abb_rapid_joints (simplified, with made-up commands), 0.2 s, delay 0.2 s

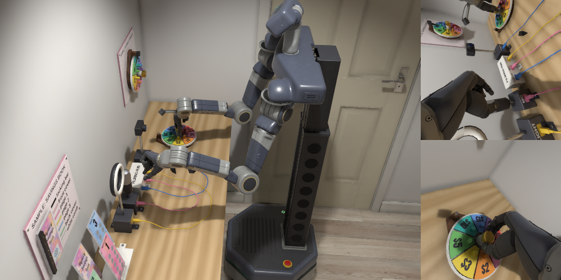R joints -28 33 3 74 -41 -108 86, 513 -126 875, 0 0 -100, 28 -96 0, 27, tips 18 26 124, 25 69 126, 6 68 125, -10 43 56, -22 42 51. L joints 50 40 -28 84 60 -83 -98, 580 346 992, 62 16 -77, -26 97 0, 8, tips 15 -30 124, 15 -63 126, 7 -44 74, -10 -40 66, -22 -40 59. Torso joints 621. Base. Camera 242 1578 2148, 5 -79 -62, -100 -7 1
T_ROB_R: MoveAbsJ [-28.0,32.9,3.0,73.6,-40.8,-108.3,86.5], v10, fine, tool0;
T_ROB_R: g_MoveTo 27.0;
T_ROB_R: Set_thumb [17.8,26.3,124.1];
T_ROB_R: Set_index [24.7,69.2,126.0];
T_ROB_R: Set_middle [5.7,67.6,125.0];
T_ROB_R: Set_ring [-10.2,42.6,55.6];
T_ROB_R: Set_little [-22.0,42.0,51.0];
T_ROB_L: MoveAbsJ [50.3,40.0,-28.3,84.3,59.5,-82.5,-98.3], v10, fine, tool0;
T_ROB_L: g_MoveTo 8.3;
T_ROB_L: Set_thumb [15.1,-30.2,124.1];
T_ROB_L: Set_index [15.0,-63.4,125.9];
T_ROB_L: Set_middle [6.7,-43.7,74.4];
T_ROB_L: Set_ring [-9.9,-40.5,65.8];
T_ROB_L: Set_little [-21.6,-39.6,59.1];
Set_torso [620.7];
Set_base [0.0,0.0,0.0];

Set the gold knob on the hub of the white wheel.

T_ROB_R: MoveAbsJ [-26.5,29.0,1.2,79.6,-38.7,-103.6,76.6], v150, fine, tool0;
T_ROB_R: g_MoveTo 37.5;
T_ROB_R: Set_thumb [16.1,20.8,124.0];
T_ROB_R: Set_index [24.2,74.5,125.3];
T_ROB_R: Set_middle [5.7,72.2,125.0];
T_ROB_R: Set_ring [-10.1,40.9,61.3];
T_ROB_R: Set_little [-21.6,40.4,55.1];
T_ROB_L: MoveAbsJ [50.3,40.0,-28.3,84.4,59.5,-82.5,-98.2], v10, fine, tool0;
T_ROB_L: g_MoveTo 8.0;
T_ROB_L: Set_thumb [14.6,-30.8,124.1];
T_ROB_L: Set_index [14.8,-63.2,125.9];
T_ROB_L: Set_middle [6.6,-43.7,74.5];
T_ROB_L: Set_ring [-9.9,-40.5,65.9];
T_ROB_L: Set_little [-21.3,-39.5,58.4];
Set_base [0.0,0.2,0.0];
